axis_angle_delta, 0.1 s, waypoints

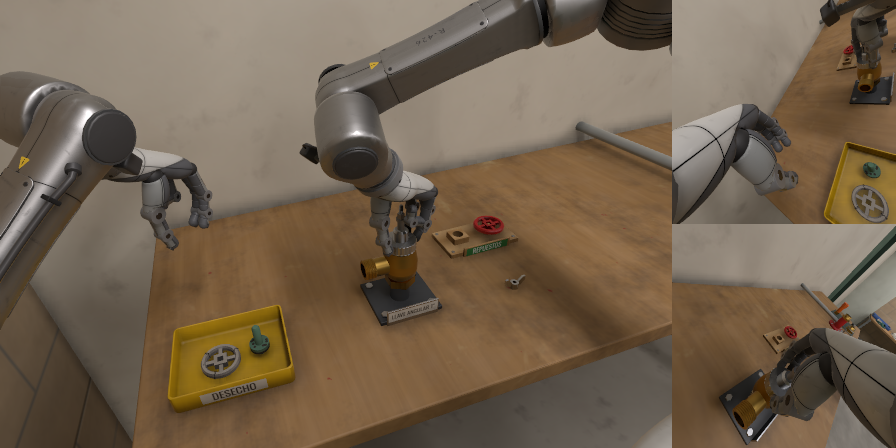R 536 43 128, 1 0 -100, 42 -91 0, 42, tips 14 22 134, 26 80 135, 7 81 135, -11 46 61. L 594 352 192, 0 0 -100, -78 63 0, 39, tips 14 -23 134, 25 -78 135, 7 -79 135, -11 -44 71. Base. Camera 56 262 510, 81 -20 -55, -29 -96 -7

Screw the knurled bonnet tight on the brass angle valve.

right position: -0.2 -0.1 0.0; rotation: 0.01 0.01 -1.00 44.0; gripper: 2.7; thumb: 0.1 1.6 -0.4; index: -0.2 -1.1 -0.2; middle: -0.1 -1.0 -0.2; ring: 0.0 -0.1 0.1
left position: 0.0 -0.1 0.0; rotation: 0.76 -0.34 -0.55 0.4; thumb: 0.0 0.0 0.0; index: 0.0 0.0 0.0; middle: 0.0 0.0 0.0; ring: 0.0 0.0 0.0
base: 0.0 0.0 0.0
